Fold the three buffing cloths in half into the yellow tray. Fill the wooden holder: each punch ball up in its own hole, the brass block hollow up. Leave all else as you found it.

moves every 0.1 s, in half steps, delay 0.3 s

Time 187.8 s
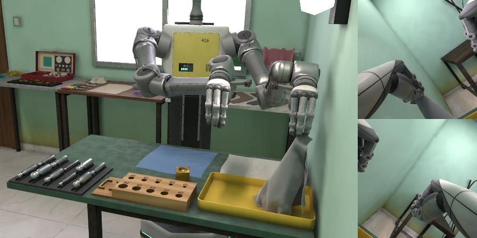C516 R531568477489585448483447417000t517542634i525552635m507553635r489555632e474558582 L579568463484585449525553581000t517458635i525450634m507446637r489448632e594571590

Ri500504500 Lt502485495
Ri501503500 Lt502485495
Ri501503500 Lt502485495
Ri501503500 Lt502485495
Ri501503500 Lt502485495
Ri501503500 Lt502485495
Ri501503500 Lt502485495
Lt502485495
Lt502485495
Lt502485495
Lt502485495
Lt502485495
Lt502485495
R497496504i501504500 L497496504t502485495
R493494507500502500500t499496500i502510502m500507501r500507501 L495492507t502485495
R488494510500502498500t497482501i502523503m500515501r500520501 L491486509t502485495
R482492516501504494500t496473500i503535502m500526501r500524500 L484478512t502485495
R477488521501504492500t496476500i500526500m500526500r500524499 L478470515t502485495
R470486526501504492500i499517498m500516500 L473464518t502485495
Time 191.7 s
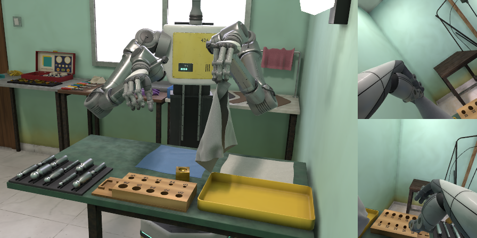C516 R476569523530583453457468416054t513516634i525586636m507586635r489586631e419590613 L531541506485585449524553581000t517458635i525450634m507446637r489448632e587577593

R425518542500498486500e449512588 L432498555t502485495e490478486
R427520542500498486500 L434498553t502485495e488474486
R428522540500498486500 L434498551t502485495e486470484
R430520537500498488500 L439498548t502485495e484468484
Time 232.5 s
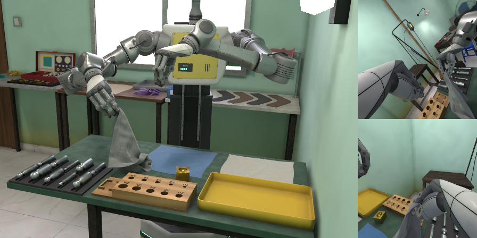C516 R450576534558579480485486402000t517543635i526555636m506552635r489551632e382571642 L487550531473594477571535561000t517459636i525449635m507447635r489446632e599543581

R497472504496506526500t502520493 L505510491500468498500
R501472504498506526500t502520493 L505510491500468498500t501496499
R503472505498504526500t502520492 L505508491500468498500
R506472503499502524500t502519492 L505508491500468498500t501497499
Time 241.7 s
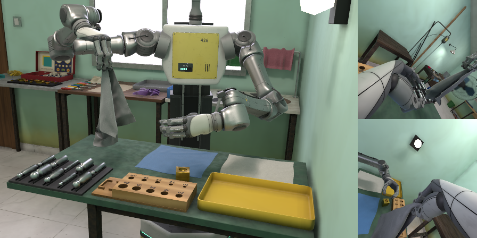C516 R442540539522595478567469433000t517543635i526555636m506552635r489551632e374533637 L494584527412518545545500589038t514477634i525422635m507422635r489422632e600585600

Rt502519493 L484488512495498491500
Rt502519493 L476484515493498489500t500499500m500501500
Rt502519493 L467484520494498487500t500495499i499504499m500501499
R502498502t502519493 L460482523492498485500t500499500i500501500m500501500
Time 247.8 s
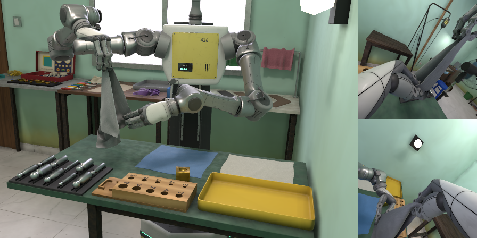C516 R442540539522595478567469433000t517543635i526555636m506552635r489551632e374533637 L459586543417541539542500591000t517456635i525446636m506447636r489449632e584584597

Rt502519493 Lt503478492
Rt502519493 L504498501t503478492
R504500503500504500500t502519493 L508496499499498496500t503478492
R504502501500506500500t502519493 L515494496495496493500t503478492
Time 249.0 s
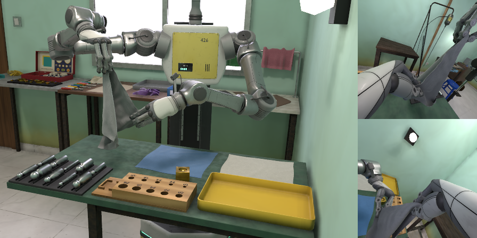C516 R442543538519595476558469424000t517543635i526555636m506552635r489551632e373533638 L467584540421554529536502593000t517456636i525446636m506447636r489449632e588582596

R510514497500526500500t502519493 L539474481484488473500t503478492e514458476
R508514497498526502500t502519493 L535472483484490473500t503478492e510456475
R508514497498526502500t502519493 L533470480484490473500t503478492e505456477
R508514497500526500500t502519493 L531470482486490474500t503478492
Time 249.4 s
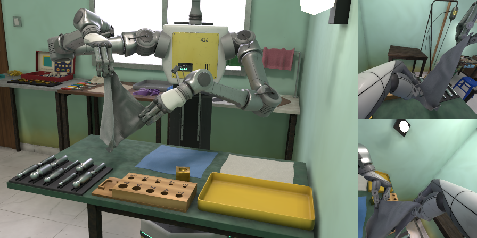C516 R443546537515595473544469415000t517543635i526555636m506551635r489551632e374536637 L475581535430570516529507595000t517456636i525446636m506447636r489449632e591578594

R510514497500526500500t502519493 L529468482484490473500t503479492
R511514495500526502500t502519493 L527466484484490471500t502479492
R509514495500526502500t502519493 L525464483484490471500t502479492
R509514495500526500500t502519493 L523466483484490471500t503478492
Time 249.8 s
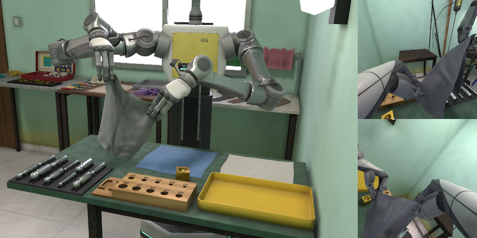C516 R444549535509595470527469409000t517543635i526555636m506551635r489551632e376540634 L482576530443582502523513596000t517456636i525446636m506447636r489449632e593569589

R508514497500526500500t502519493 L519464482484492473500t503478492
R510514497500526502500t502519493 L514464484486492474500t503478492
R510514497500524502500t502519493 L512466486486492474500t503479492
R508512497500522502500t502519493 L510468487487494476500t502479492
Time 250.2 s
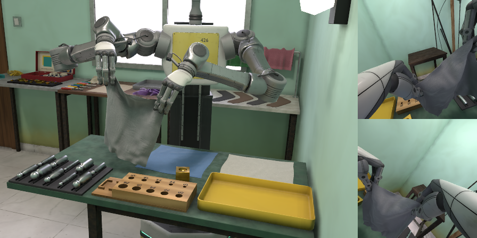C516 R446552534504595469510469405000t517543635i526555636m506551635r489551632e379545628 L488570525461591489520520596000t517456636i525446636m506448636r489449632e592560585

R506510497500520500500t502519493 L507470491489494478500t502479492
R506508497500518500500t502519493 L505472493491496481500t502479492
R506506499500516502500t502519493 L505476495490496482500t502479492e485466492
R506504501502512502500t502519493 L505482495492496487500t502479492e485468492
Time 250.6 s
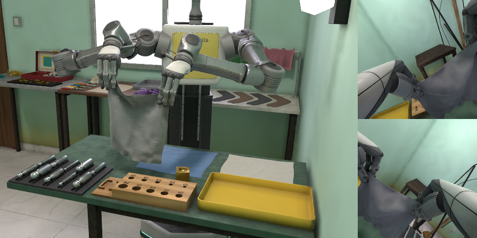C516 R447555533498595469494469405000t517543635i526555636m506551635r489551632e384549622 L491564521478595478519526595000t517456636i525446636m506448636r489449632e588551582

R504502501500508500500t502519493 L505484497495498491500t502479492e487478494
R504502501500506500500t502519493 L502490498497500494500t502479492
Rt502519493 Lt502479492
Rt502519493 L502496502t502479492
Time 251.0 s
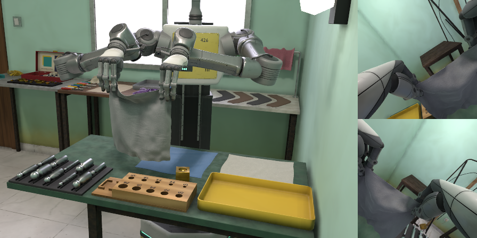C516 R447557532495595470483469406000t517543635i526555636m506551635r489551632e387552618 L492559519491595471519530593000t517456635i525446636m506448636r489449632e585544580

Rt502519493 Lt502479492
Rt502519493 Lt502479492
Rt502519493 Lt502479492
Rt502519493 Lt502479492
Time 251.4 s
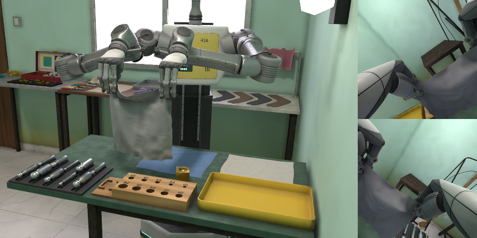C516 R448558532494595470480469407000t517543635i526555636m506551635r489551632e388552617 L492558518494595470520531593000t517456635i525446636m506448636r489449632e584542579

Rt502519493 Lt502479492
Rt502519493 Lt502479492
Rt502519493 Lt502479492
Rt502519493 Lt502479492
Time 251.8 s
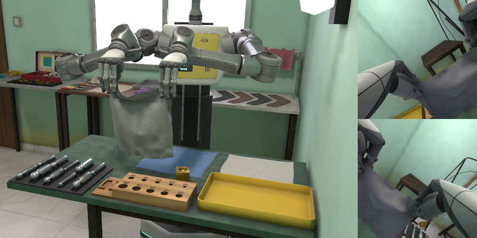C516 R448558532494595470480469407000t517543635i526555636m506551635r489551632e388552617 L492558518494595470520531593000t517456635i525446636m506448636r489449632e584542579

Rt502519493 Lt502479492
Rt502519493 Lt502479492
Rt502519493 Lt502479492
Rt502519493 Lt502479492
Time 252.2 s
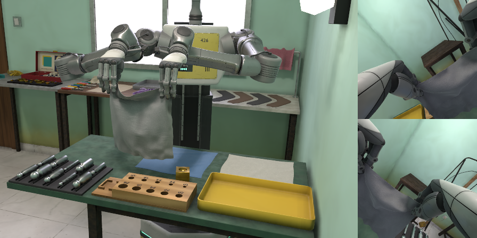C516 R448558532494595470480469407000t517543635i526555636m506551635r489551632e388552617 L492558518494595470520531593000t517456635i525446636m506448636r489449632e584542579

Rt502519493 Lt502479492
Rt502519493 Lt502479492
Rt502519493 Lt502479492
Rt502519493 Lt502479492e494508501
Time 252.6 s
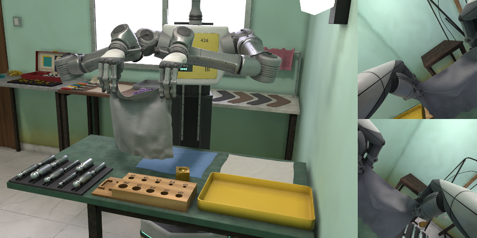C516 R448558532494595470480469407000t517543635i526555636m506551635r489551632e388552617 L492558518494595470520531593000t517456635i525446636m506448636r489449632e584542579

Rt502519493 Lt502479492e476552511
Rt502519493 Lt502479492e455586520
Rt502519493 Lt502479492e437602530
Rt502519493 Lt502479492e428596536
Rt502519493 Lt502479492e419588543
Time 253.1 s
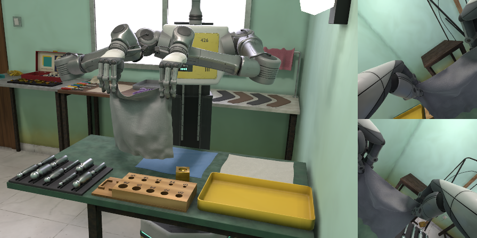C516 R448558532494595470480469407000t517543635i526555636m506551635r489551632e388552617 L492558518493595470520531593000t517456635i525446636m506448636r489449632e583546580

Rt502519493 Lt502479492e415576547
Rt502519493 Lt502479492e408566552
Rt502519493 Lt502479492e405554555
Rt502519493 Lt502479492e418538549
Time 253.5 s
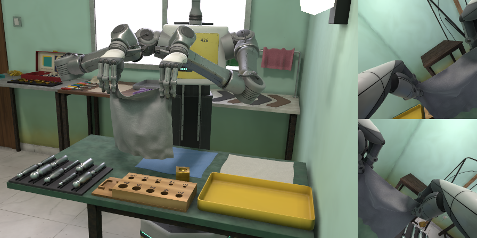C516 R448558532494595470480469407000t517543635i526555636m506551635r489551632e388552617 L492558518493595471520530593000t517456635i525446636m506448636r489449632e570565587

Rt502519493 Lt502479492
Rt502519493 Lt502479492
Rt502519493 Lt502479492
Rt502519493 Lt502479492
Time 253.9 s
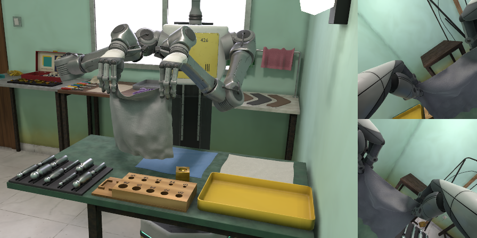C516 R448558532494595470480469407000t517543635i526555636m506551635r489551632e388552617 L492558518493595471520530593000t517456635i525446636m506448636r489449632e552576597

Rt502519493 Lt502479492
Rt502519493 Lt502479492
Rt502519493 Lt502479492
Rt502519493 Lt502479492
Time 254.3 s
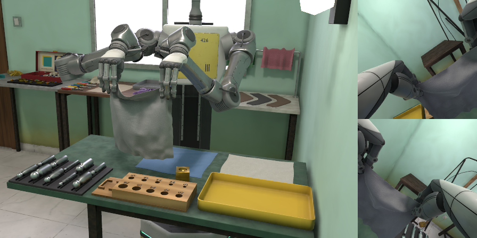C516 R448558532494595470480469407000t517543635i526555636m506551635r489551632e388552617 L493558518493595470520531593000t517456635i525446636m506448636r489449632e551577598

Rt502519493 L504498503t502479492
R508496499t502519493 L508498497t502479492
R513496494498500502500t502519493 L515498492498500500500t502479492e519496491
R520498489t502519493 L524498487496500501500t502479492e539494481
R527498484496500501500t502519493 L532496484t502479492e554490477
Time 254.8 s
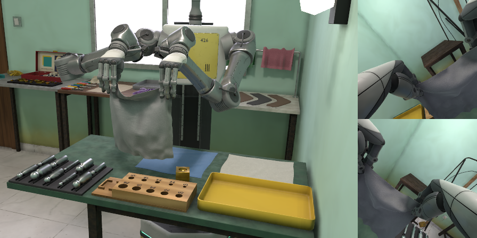C516 R448558532494595470480469407000t517543635i526555636m506551635r489551632e388552617 L492558518494595470520531593000t517456635i525446636m506448636r489449632e551577598

R533496480t502519493 L539496479496500501500t502479492e558488476
R538496477494500501500t502519493 L544496476494500501500t502479492e564486477
R544498474494500501500t502519493 L551498471494500501500t502479492e576482474
R549496468492500501500t502519493 L557496466494500501500t502479492e586474474
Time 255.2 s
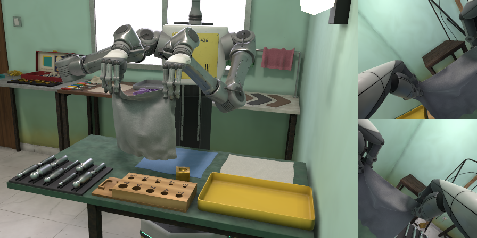C516 R450558530493595469481468407000t517543635i526555636m506551635r489551632e391553614 L495558516493595468520532593000t517456635i525446636m506448636r489449632e557576595

R556498463492500501500t502519493 L562496462494500503500t502479492e592470477
R560498462492500501500t502519493 L566498461494500503500t502479492e579478485
R562498462494500503500t502519493 L568498459494500503500t502479492e553496497
R562498462494500503500t502519493 L568498459494500503500t502479492e534508505
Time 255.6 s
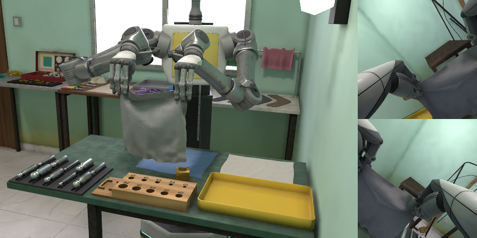C516 R459557523493593465481464409000t517543635i526555636m506551635r489551632e398555607 L506558509494593464520536591000t517456635i525446636m506448635r489449632e573573590

R562496460492500501500t502519493 L568498459494500503500t502479492
R562496460492500501500t502519493 L570498459494500501500t502479492
R564498461494500501500t502519493e558496464 L571498457494500501500t502479492
R566498461494500501500t502519493e557492466 L568498459494500501500t502479492
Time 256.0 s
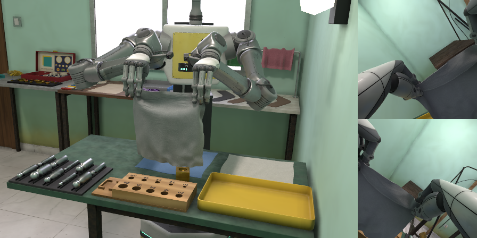C516 R471557514491592461481460410000t517543635i526555636m506551635r489551632e409556598 L519558500492591460519541589000t517456635i525446636m506448635r489449632e585571589

R564498461494500501500t502519493 L568498459494500501500t502479492
R564500461494500499500t502519493 L568500459494500501500t502479492
R564502461494500499500t502519493 L568502459t502479492
R566502461494500501500t502519493 L568502459496500501500t502479492
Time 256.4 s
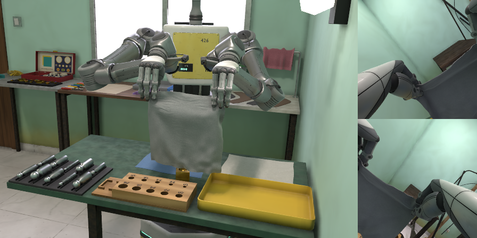C516 R484557505490590457481456412000t517543635i526555636m506551635r489551632e421555590 L533558491491590457519544588000t517456636i525446636m506448635r489449632e593570590

R566502461t502519493 L568502459494500501500t502479492
R566502461496500501500t502519493e570488477 L568504461t503479492
R566504461t502519493e572486480 L568504461496498501500t503478492
R564504461494500499500t502519493e567488485 L566504461496500501500t503478492
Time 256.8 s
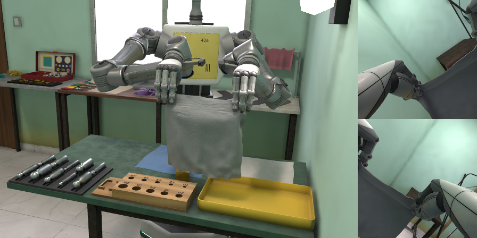C516 R497558496490588454482453414000t517543635i526555636m506551635r489551632e435555584 L546558481490589455519547587000t517456636i525446636m506448635r489449632e600569590

R562504464494498499500t502519493 L564504464496500501500t503479492
R559506466t502519493 L561504466496500499500t503478492
R555506471496500499500t502519493 L555504471496500499500t503478492
R548504474t502519493 L550504475496500501500t503478492
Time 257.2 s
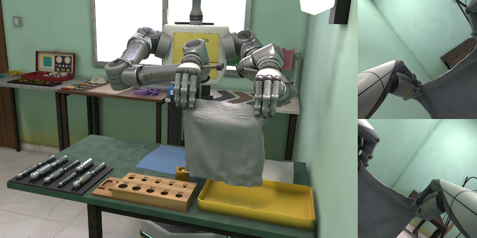C516 R511559488489587452482451415000t517543635i526555636m506551635r489551632e449552580 L560559473489587452518549585000t517456636i525446636m506448635r489449632e605566590

R541506480496500501500t502519493 L543506480496498501500t503478492
R535508483496500501500t502519493 L537508483496498499500t503478492
R528510486496500499500t502519493 L530508486t503478492
R522508489t502519493 L526506489498500500500t503479492
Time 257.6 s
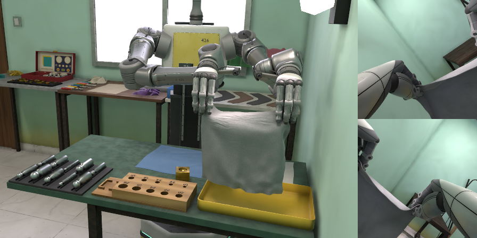C516 R523561481489586450482449416000t517543635i526555636m506551635r489551632e462550578 L572561466489586450518551584000t517456636i525446636m506448635r489449632e608563590

R515506492t502519493 L519504493t503479492
R511504495t502519493 L513504496t503478492
Rt502519493 L504500499498500500500t503478492
Rt502519493 L500498502t503478492
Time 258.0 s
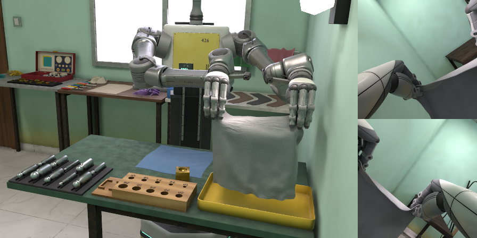C516 R530562477489585449482448417000t517543635i526555636m506551635r489551632e471549578 L579563462489585449518552583000t517456636i525446636m506448635r489449632e610561590

Rt502519493 Lt503478492
Rt502519493 Lt503478492
Rt502519493 Lt503478492
Rt502519493 Lt503479492
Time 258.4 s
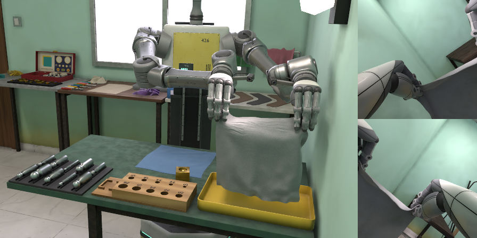C516 R532563476489585449482447417000t517543635i526555636m506551635r489551632e473549579 L581564461489585448518553583000t517456636i525446636m506448635r489449632e610561590

Rt502519493 Lt503479492
Rt502519493 Lt503478492
Rt502519493 Lt503478492
Rt502519493 Lt503478492e471508494
Rt502519493 L497496504t503478492e451518491
Rt502519493 Lt503478492e443520492
Rt502519493 Lt503478492e443516492
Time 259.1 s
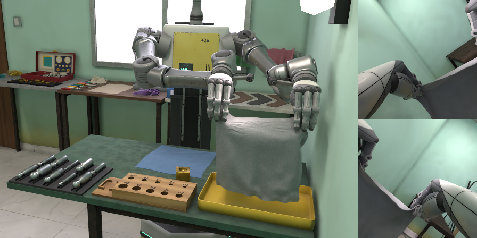C516 R532563476489585449482447417000t517543635i526555636m506551635r489551632e473549579 L581564461489585448518553583000t517456636i525446636m506448635r489449632e610561590

Rt502519493 Lt503479492e443510492
Rt502519493 Lt503479492
Rt502519493 Lt503478492
Rt502519493 L500496502t503478492
